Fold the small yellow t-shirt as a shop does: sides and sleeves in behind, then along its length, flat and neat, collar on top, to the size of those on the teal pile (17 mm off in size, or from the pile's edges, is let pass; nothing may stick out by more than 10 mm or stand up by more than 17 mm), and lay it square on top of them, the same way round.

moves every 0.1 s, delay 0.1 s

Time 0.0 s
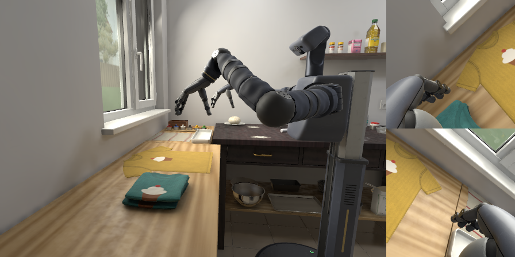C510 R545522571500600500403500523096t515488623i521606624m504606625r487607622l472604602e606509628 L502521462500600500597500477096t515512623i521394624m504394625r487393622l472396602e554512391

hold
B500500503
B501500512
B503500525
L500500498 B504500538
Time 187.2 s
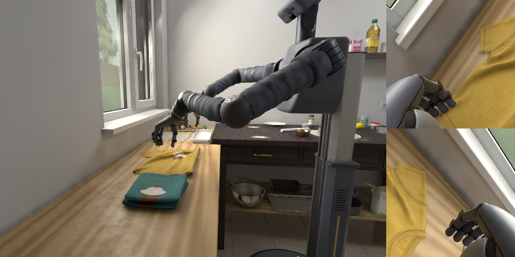C510 R498549563499598521401496513046t515516625i521577626m504577625r487578621l472580609e573477609 L470557483496599490593500463046t515484624i521423625m504423625r488422622l472420609e531514406

L489488482494484503500e494491504
L491488485495487504500e495492504
L494491488496489503500e496493503
L496494492497492502500
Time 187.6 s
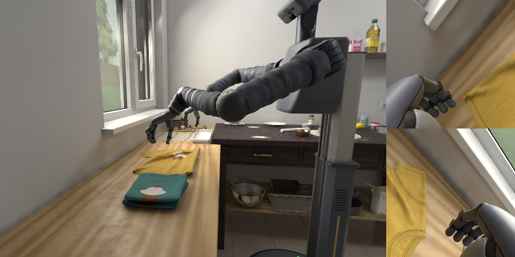C510 R498549563499598521401496513046t515516625i521577626m504577625r487578621l472580609e573477609 L466552476494598481599502483046t515484624i521423625m504423625r488422622l472420609e529510408

L498496496498496501500
L499499498
hold
L500500500
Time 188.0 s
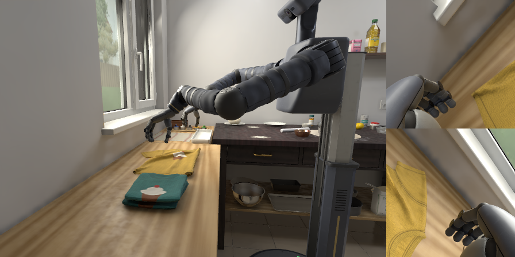C510 R498549563499598521401496513046t515516625i521577626m504577625r487578621l472580609e573477609 L465551475494598480599503487046t515484624i521423625m504423625r488422622l472420609e529510408

hold
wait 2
R500502500 L500502500
R500508500e500508500 L500508500e500508499
R500516500e500517500 L501516500e500517499
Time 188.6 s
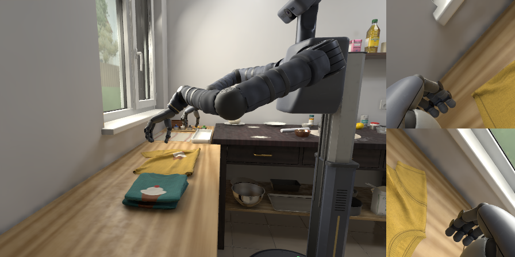C510 R498551563499598521401496513046t515516625i521577626m504577625r487578621l472580609e573478609 L465553475494598480599503487046t515484624i521423625m504423625r488422622l472420609e529511408

R500522500e500523500 L500523500e501523499
R500526500e500524500 L499526500e501524500
R500526500e499524500 L500526500e501524500
R500523500e500523500 L501523500e501523500
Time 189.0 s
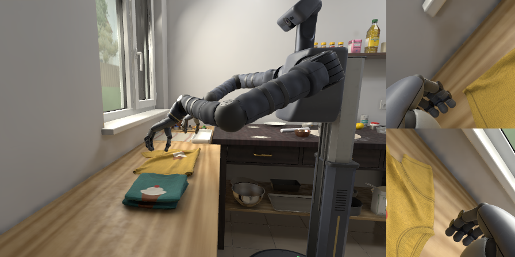C510 R498562563500598521401497513046t515516625i521577626m504577625r487578621l472580609e572489609 L465564475494598480599503487046t515484624i521423625m504423625r488422622l472420609e529521409

R500518500e500520500 L501518500e500520499
R501511500e501515501 L500511500e499515499
hold
hold
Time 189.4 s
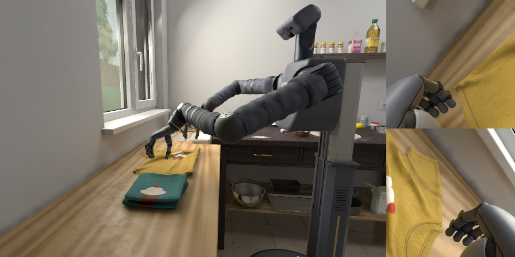C510 R498567563499598521401497513046t515516625i521577626m504577625r487578621l472580609e573495609 L465569475494598480599503487046t515484624i521423625m504423625r488422622l472420609e529527408

hold
hold
hold
R497501500
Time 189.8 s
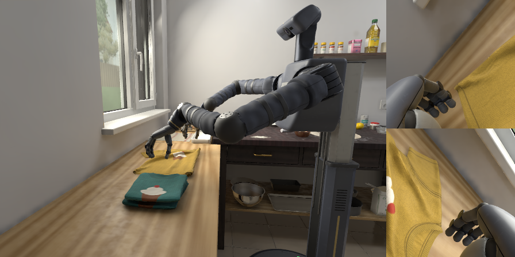C510 R498566563499598521401496513046t515516625i521577626m504577625r487578621l472580609e573495609 L465569475494598480599503487046t515484624i521423625m504423625r488422622l472420609e529527408

R495501500 L499500500
R491501500 L498501500
R486501501 L497501500
R481502502 L496502500
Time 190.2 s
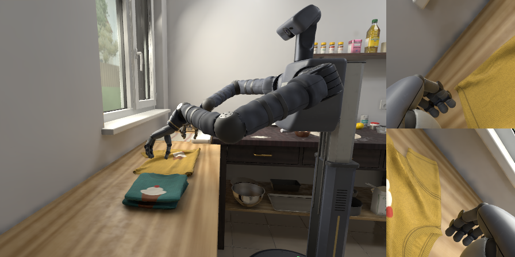C510 R494567563499598521401497513046t515516625i521577626m504577625r487578621l472580609e571495608 L465569475494598480599503487046t515484624i521423625m504423625r488422622l472420609e529527409

R478504502 L495503500
R475506502 L494505500
R474507501 L494506500
R475508501500500500500e484502487 L494507500
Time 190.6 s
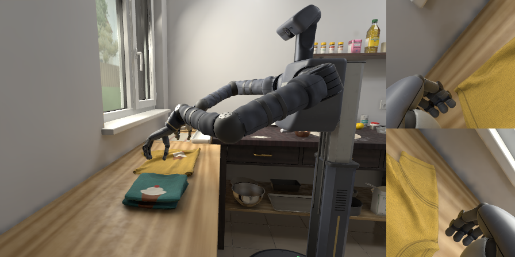C510 R484569564500598521401497513046t515516625i521577626m504577625r487578621l472580609e565497604 L462571475494598480599503487046t515484624i521423625m504423625r488422622l472420609e529528410

R478509501 L494508499
R481509501 L495508500
R484510501 L496508500
R487510501 L497509500e501499502
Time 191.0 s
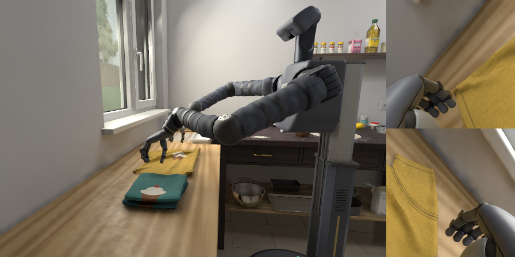C510 R475574565500598521401497513046t515516625i521577626m504577625r487578621l472580609e560499599 L460574475494598480599503487046t515484624i521423625m504423625r488422622l472420609e529529411

R490511500 L497510500
R492513500 L497511500
R493514500 L498513499
R495514500 L498512499
